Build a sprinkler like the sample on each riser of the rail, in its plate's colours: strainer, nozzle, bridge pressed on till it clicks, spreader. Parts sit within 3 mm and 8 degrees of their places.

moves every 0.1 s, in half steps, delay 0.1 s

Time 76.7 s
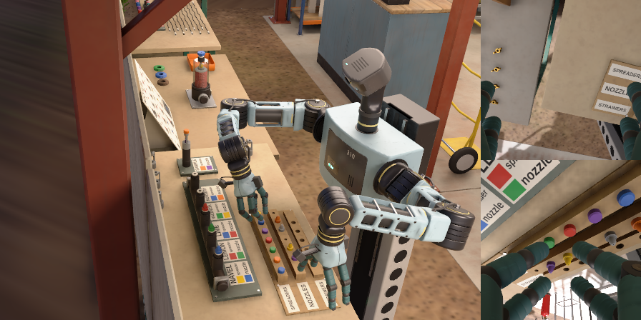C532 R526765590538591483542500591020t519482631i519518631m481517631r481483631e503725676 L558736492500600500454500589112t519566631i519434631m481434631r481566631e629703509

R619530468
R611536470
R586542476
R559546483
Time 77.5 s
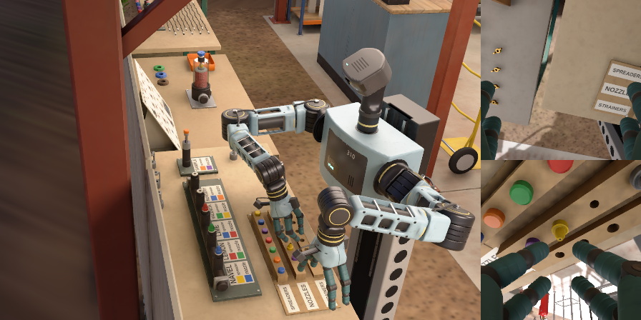C532 R550775582539591483541500591020t519482631i519518631m481518631r481483631e504730664 L558736492500600500454500589112t519566631i519434631m481434631r481566631e629703509

hold
R510516497
R517532494
R518542495
R512538498
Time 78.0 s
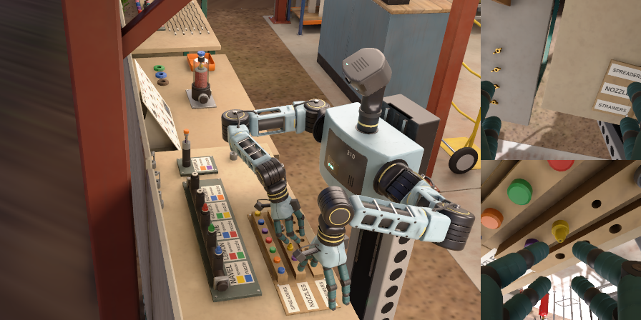C532 R552777581539591483541500591020t519482631i519518631m481518631r481483631e505731663 L558736492500600500454500589112t519566631i519434631m481434631r481566631e629703509

R505526502
hold
hold
Rt500504500i500494500m500494500r500505500
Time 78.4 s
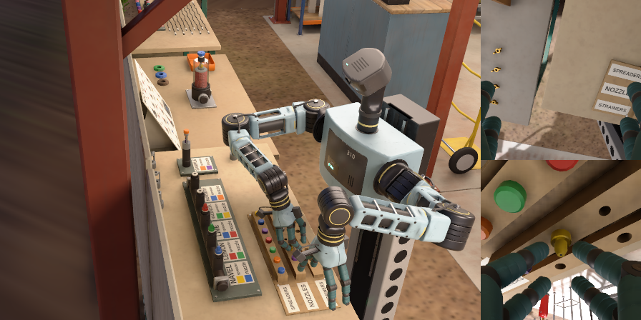C532 R553783580539591483541500591020t519482631i519518631m481518631r481483631e505733662 L558736492500600500454500589112t519566631i519434631m481434631r481566631e629703509

hold
Rt500504500i500494500m500494500r500505500
Rt500504500i500496499r500504500
Rt500503499i500494498m500494498r500505498
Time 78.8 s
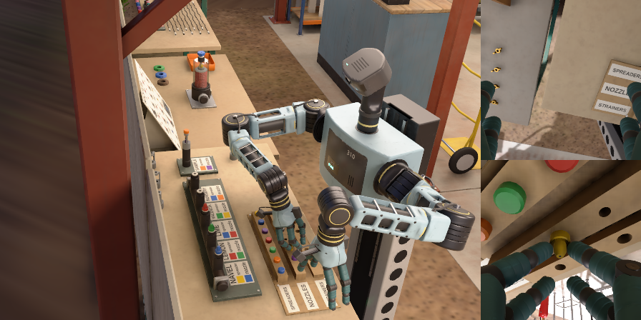C532 R553783580539591483542500591011t519486631i519513632m481512632r481487631e505733662 L558736492500600500454500589112t519566631i519434631m481434631r481566631e629703509

Rt500508496i500486493m500486493r500513494
R501496502t500510495i500482491m500484491r500515492
R499476503i500483492m500487493
R495452507t500510496i500483492m500488494r500512494
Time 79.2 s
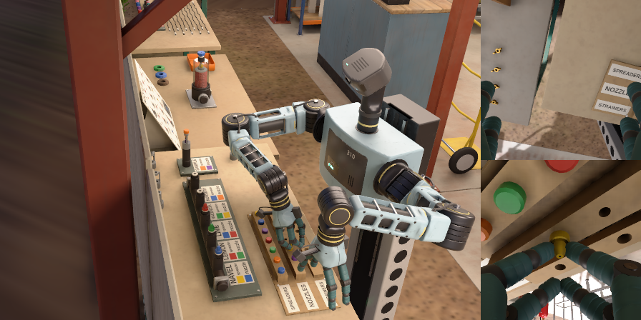C532 R553783580539591483542500591006t519488630i519510630m481505629r481494629e505733662 L558736492500600500454500589112t519566631i519434631m481434631r481566631e629703509

R473436521
R445432537
R419442553t500512495i500481491m500486493r500514493
R402452564t500513494i500479489m500484491r500516491
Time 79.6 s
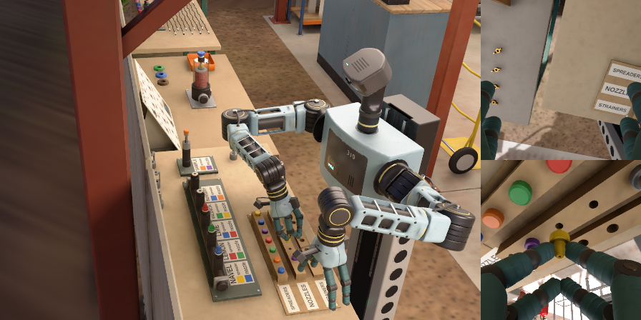C532 R549774583538591482542500591006t519488630i519510630m481505629r481494628e504729665 L558736492500600500454500589112t519566631i519434631m481434631r481566631e629703509

R396460569t500514494i500477488m500483490r500517491
R394466570
R392468569
R392472569
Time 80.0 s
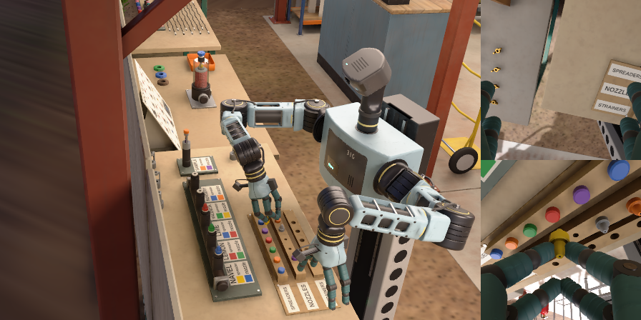C532 R532766594539590482542500591005t519489630i519510630m481505628r481494628e503727679 L558736492500600500454500589112t519566631i519434631m481434631r481566631e629703509

R393472571
R391474572
R391476572
R391478572
